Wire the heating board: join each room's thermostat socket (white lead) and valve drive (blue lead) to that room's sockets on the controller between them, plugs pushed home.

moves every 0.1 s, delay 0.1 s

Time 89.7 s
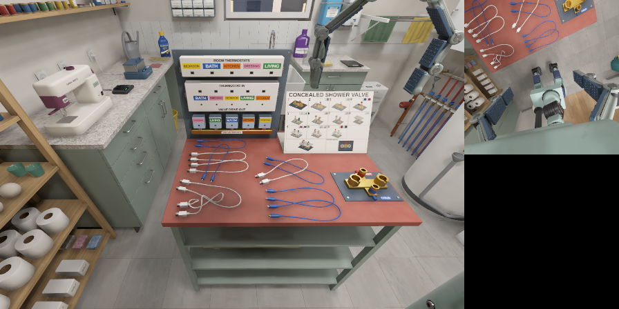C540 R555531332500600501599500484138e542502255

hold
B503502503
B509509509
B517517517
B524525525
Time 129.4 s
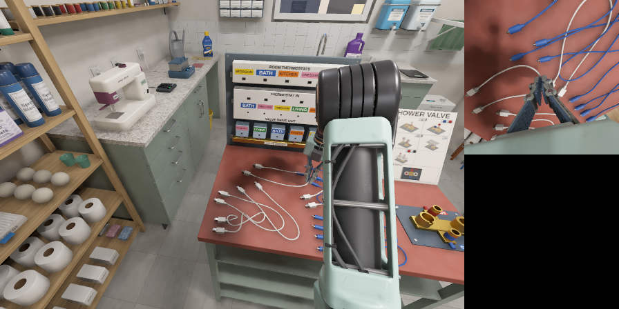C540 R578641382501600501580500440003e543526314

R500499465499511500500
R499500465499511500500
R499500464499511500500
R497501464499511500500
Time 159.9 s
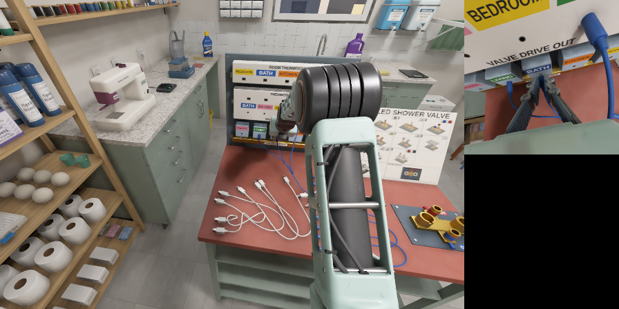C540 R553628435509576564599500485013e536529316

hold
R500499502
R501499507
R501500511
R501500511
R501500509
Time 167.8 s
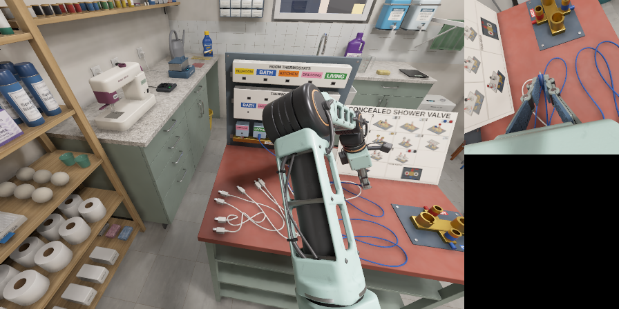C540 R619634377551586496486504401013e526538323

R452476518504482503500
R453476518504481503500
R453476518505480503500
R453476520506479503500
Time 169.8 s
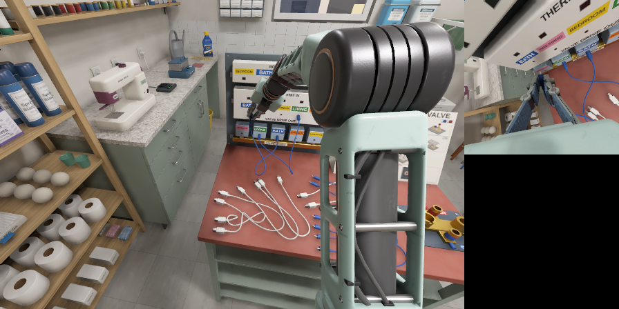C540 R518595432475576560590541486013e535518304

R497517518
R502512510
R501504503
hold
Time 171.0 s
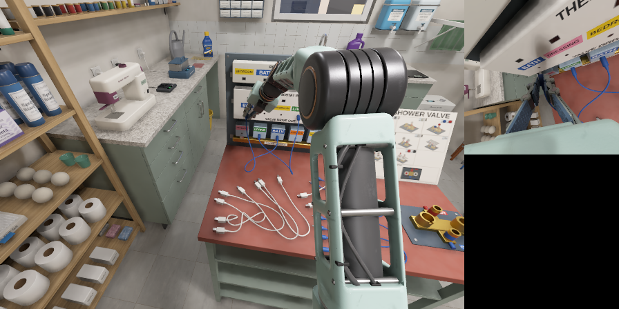C540 R519599438473575560590543487013e536524311

R501500511
R501499508
hold
hold
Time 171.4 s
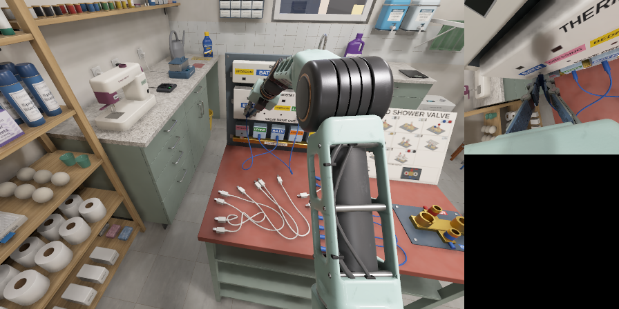C540 R520599441472575560589543487013e536526314

hold
hold
R501499503497500501500
R501499502493499501500
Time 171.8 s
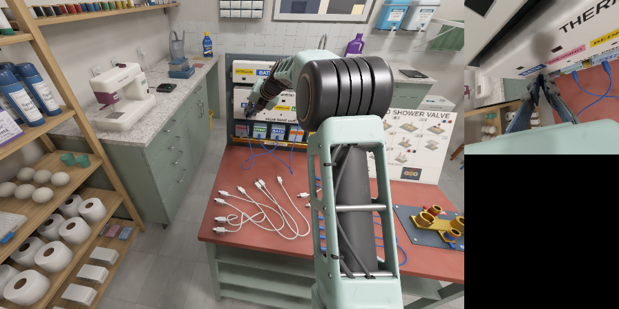C540 R520599441471578556589543486013e536527314

R501500503
R501501504
hold
hold
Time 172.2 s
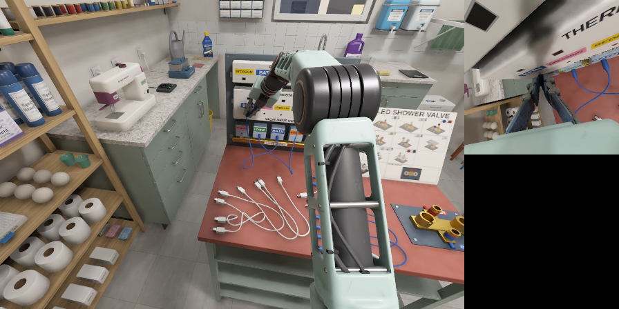C540 R520598441471579554589543486013e536529317

R502501508
R502501512502500500500
R502501513
R503501513
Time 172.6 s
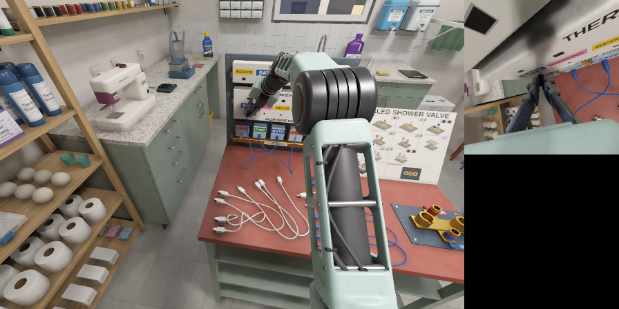C539 R520599442470579553589543486013e536531319

R503500513
hold
hold
R503499512
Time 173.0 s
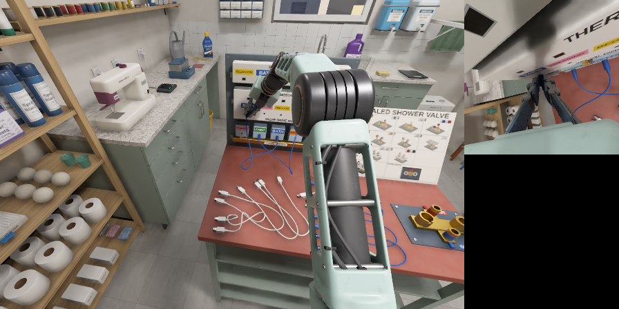C539 R520599443470580552589543486013e537531320

R502499508
R502499504
R502499503
R502499503
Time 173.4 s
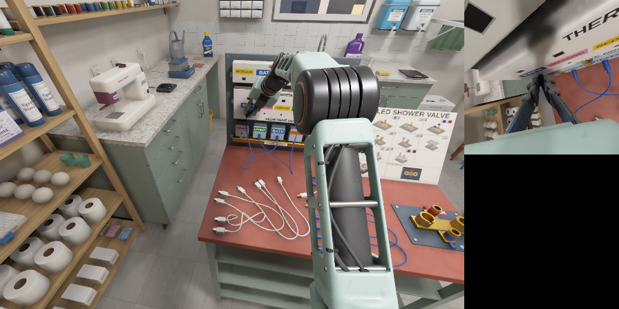C540 R520599441470579554589543486013e537529317

hold
hold
R502499502498499500500
R502499502495497501500
R502499506496497501500
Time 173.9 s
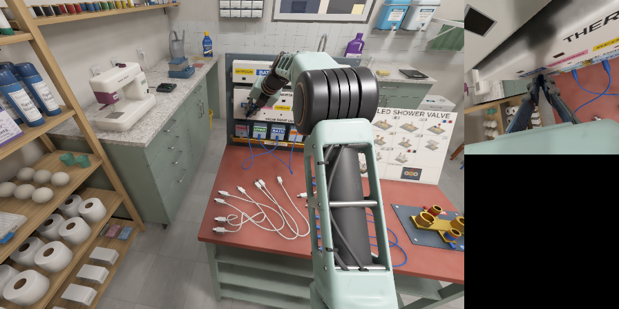C540 R520599441468581550589543487013e537532319

R502500511
R502499514498499500500
R503499514497499500500
R503500513501500500500
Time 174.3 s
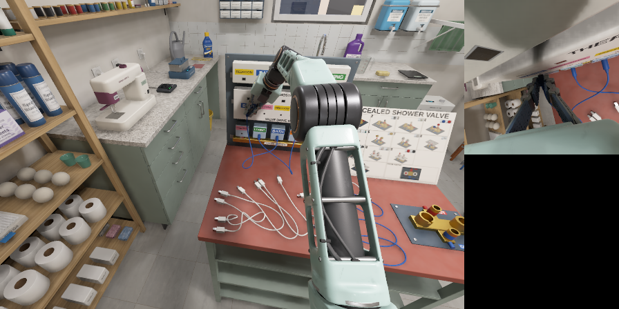C540 R520598444466584542589543487013e539540326

R502501509506502500500
R501502509510505499500
R500503509511506498500
R500503509508504498500
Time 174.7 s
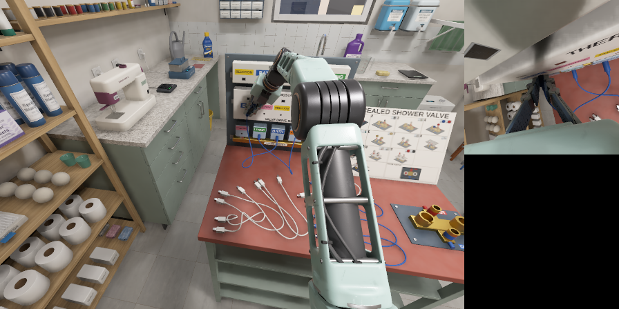C539 R520599444469580551589543487013e537533322

R500503508
R500502505499499500500
R500501500497498501500
R500500499497499501500
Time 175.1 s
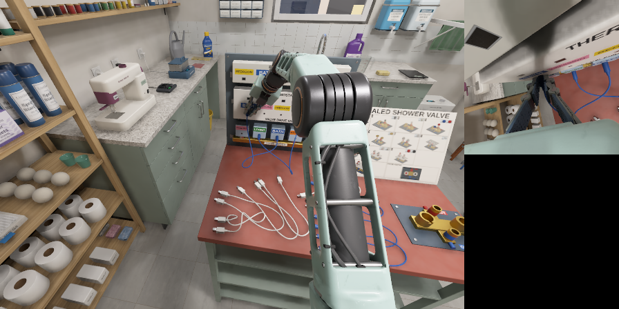C540 R520598443469581550589543487013e538533320

hold
hold
R500501499500500500510
hold
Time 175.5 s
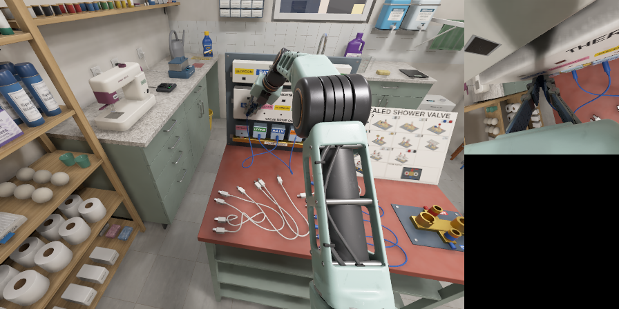C540 R520599443468581550589543487014e538533321

hold
R500499500
R501498499
R508489492
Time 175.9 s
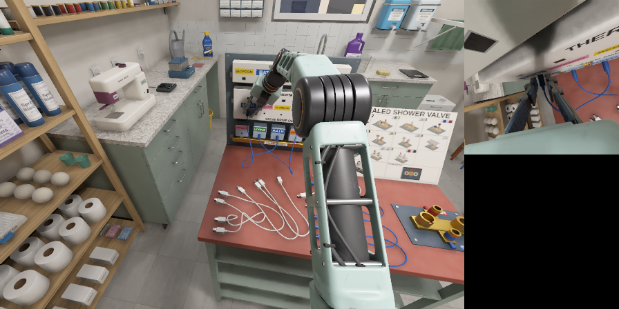C540 R521598442468581549589543487023e538533320

R517482483e503483485
R531486473499501500500e508478479
R542498467497502499500e513477476
R548505464495503499500
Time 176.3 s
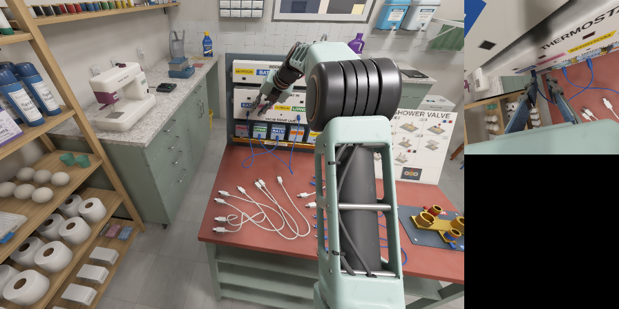C540 R533594432470582549589542485023e541524311

R549506463494504498500
R549508462493505497500
R550510462491506497500
R550513463490506497500
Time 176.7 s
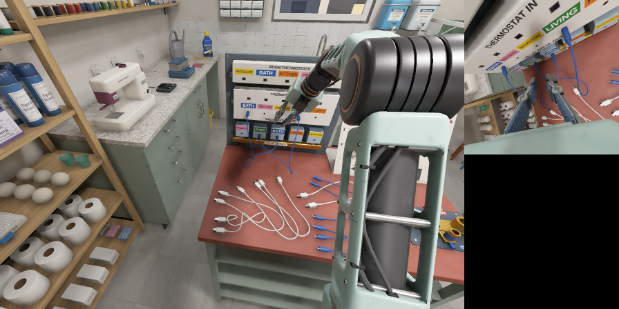C540 R555597415476587542589537474023e547518303

R549515465490507497500
R548518465490507497500
R549519465490507496500
R549522466489508496500
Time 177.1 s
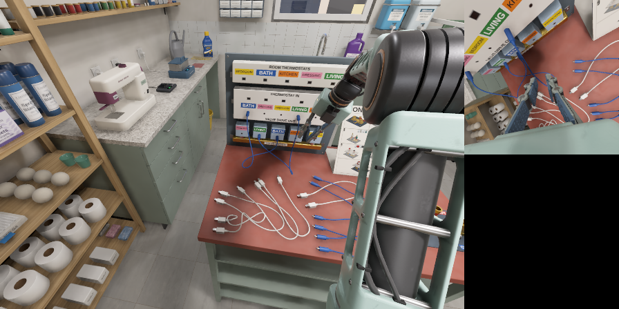C540 R579606398485594530587527458023e551517301

R548523466489508496500
R548524467490507496500
R546524467490507496500
R547525467490507496500e509510511
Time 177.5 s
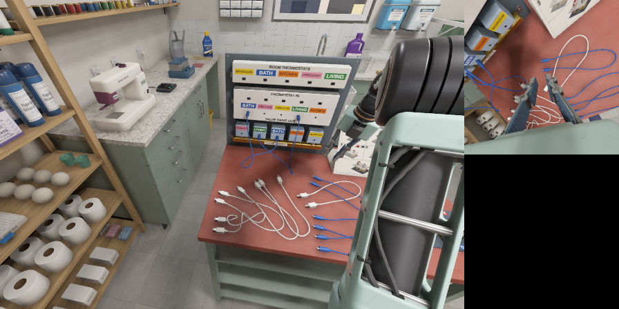C540 R597615384492598518583517447023e556519303

R546526468491506497500
R546527468492506497500
R546527468492506497500
R545527469493505497500
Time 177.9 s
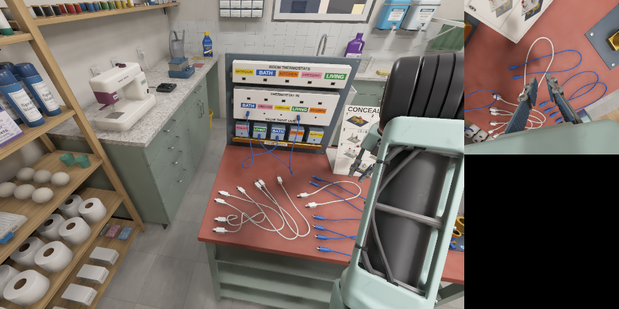C540 R618627370497600506578506438023e562525308

R544528470494504497500
R539525472496503498500
R533521477
R524519483
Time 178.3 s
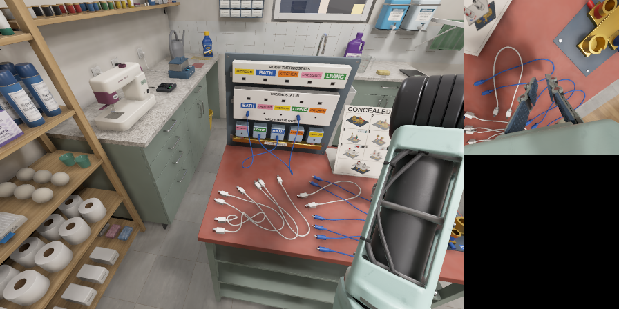C540 R635638358499600500575501434023e572531310

R515518490500500499500
R507511496
R501504499
hold
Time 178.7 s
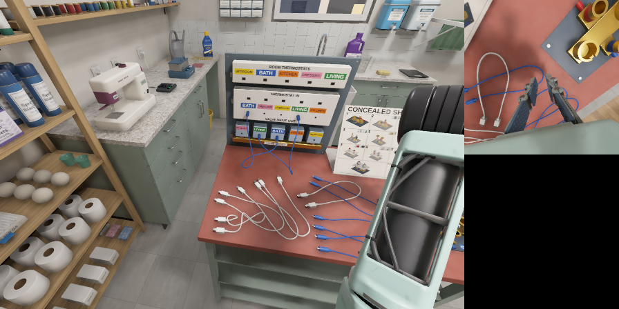C540 R639643355500600500575500434023e575533311

hold
R500503500500506500493
R501507499500513500500
R501509498500515500500
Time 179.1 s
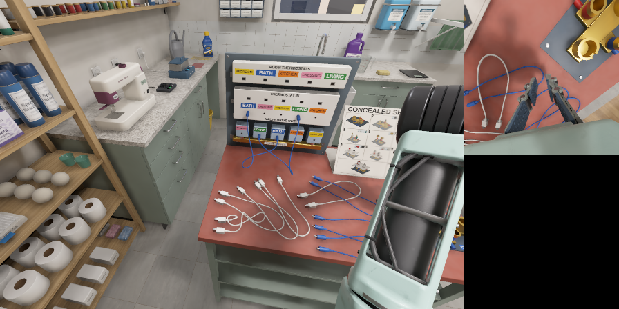C540 R639645355500600500567500425016e575534311

R500509498500513500500
R500511499500508500500
R500514499
R500516499500501500500
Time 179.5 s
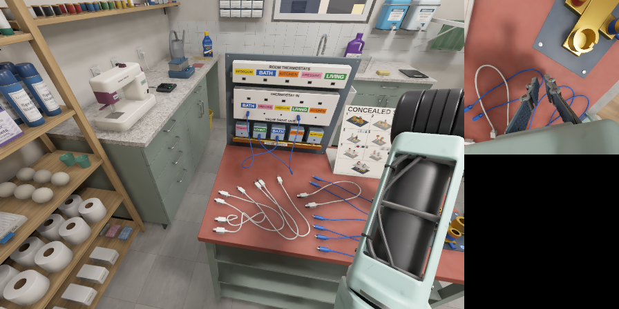C540 R639650355500600500559500419016e575536313

R500515500
R500509501
hold
R500500500
